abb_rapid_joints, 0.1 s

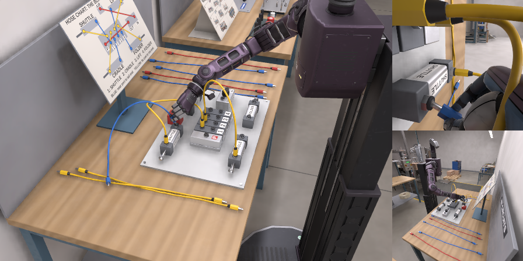R joints 21 51 -50 84 117 -21 -131, 504 -200 951, 73 5 -68, 1 100 8, 2, tips 12 31 104, 13 52 106, 6 38 52, -9 36 47, -18 35 42. Torso joints 870. Base. Camera 360 946 1839, 4 -77 -64, -100 -5 -1
MoveAbsJ [20.6,50.8,-49.7,84.5,117.5,-20.6,-131.2], vmax, fine, tool0;
g_MoveTo 1.6;
Set_thumb [12.3,30.7,104.0];
Set_index [12.8,51.8,105.5];
Set_middle [5.9,37.9,52.1];
Set_ring [-8.5,36.4,46.7];
Set_little [-18.5,35.4,42.3];
Set_torso [870.4];
Set_base [0.0,0.0,0.0];

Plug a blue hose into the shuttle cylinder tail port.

MoveAbsJ [19.8,51.5,-49.8,86.0,117.1,-19.6,-130.7], vmax, fine, tool0;
g_MoveTo 0.0;
Set_thumb [15.1,48.1,97.1];
Set_index [16.4,33.2,98.5];
Set_middle [5.9,38.0,52.1];
Set_ring [-8.6,36.6,46.6];
Set_little [-18.2,35.4,42.2];
Set_base [0.0,0.1,0.0];
